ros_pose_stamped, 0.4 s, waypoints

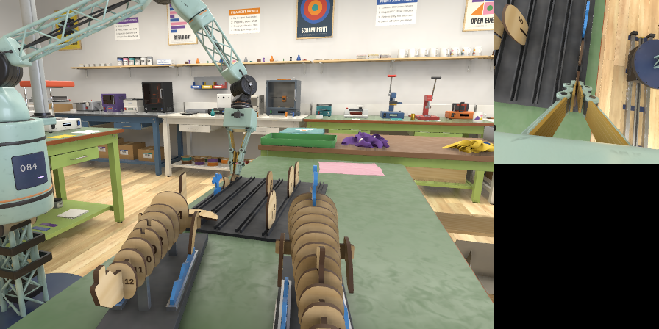R 775 351 57, 1 -34 -94, -100 0 -1, 5. Camera 1202 -857 363, -29 93 -22, 95 30 0
pose: {position: {x: 0.7749, y: 0.3509, z: 0.0573}, orientation: {x: 0.695, y: -0.698, z: 0.126, w: 0.120}}
gripper: {position: 0.0047}

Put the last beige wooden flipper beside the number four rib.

pose: {position: {x: 0.7768, y: 0.3180, z: 0.1246}, orientation: {x: 0.695, y: -0.698, z: 0.125, w: 0.119}}
gripper: {position: 0.0000}
